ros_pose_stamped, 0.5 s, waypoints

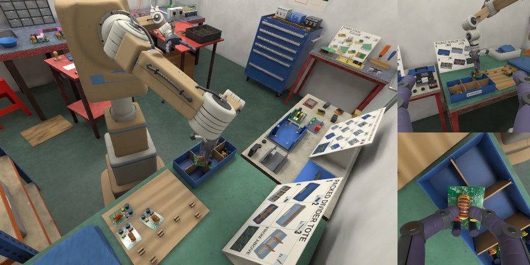R 260 -389 132, -13 5 -99, 32 95 1, 10, tips 0 -14 145, 0 13 146. L 348 106 386, 0 -100 -7, -100 0 -1, 126, tips 0 75 146, 0 -74 147. Base. Camera -58 -823 812, 38 59 -71, 89 -43 12
right_pose: {position: {x: 0.2599, y: -0.3888, z: 0.1317}, orientation: {x: -0.160, y: -0.984, z: -0.016, w: 0.070}}
right_gripper: {position: 0.0100}
right_thumb: {thumb_x: 0.0000, thumb_y: -0.0138, thumb_z: 0.1454}
right_index: {index_x: 0.0000, index_y: 0.0128, index_z: 0.1464}
left_pose: {position: {x: 0.3483, y: 0.1057, z: 0.3860}, orientation: {x: 0.515, y: -0.520, z: 0.483, w: 0.480}}
left_gripper: {position: 0.1261}
left_thumb: {thumb_x: 0.0000, thumb_y: 0.0746, thumb_z: 0.1460}
left_index: {index_x: 0.0000, index_y: -0.0741, index_z: 0.1465}
base: {forward: 0.0000, left: 0.0000, turn_left: 0.000}

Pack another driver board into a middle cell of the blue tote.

right_pose: {position: {x: 0.3248, y: -0.3828, z: 0.1276}, orientation: {x: 0.158, y: -0.984, z: 0.013, w: 0.083}}
right_gripper: {position: 0.0000}
right_thumb: {thumb_x: 0.0000, thumb_y: 0.0011, thumb_z: 0.1385}
right_index: {index_x: 0.0000, index_y: -0.0092, index_z: 0.1363}
left_pose: {position: {x: 0.3485, y: 0.1064, z: 0.3859}, orientation: {x: 0.514, y: -0.520, z: 0.484, w: 0.481}}
base: {forward: 0.0000, left: -0.0001, turn_left: 0.000}
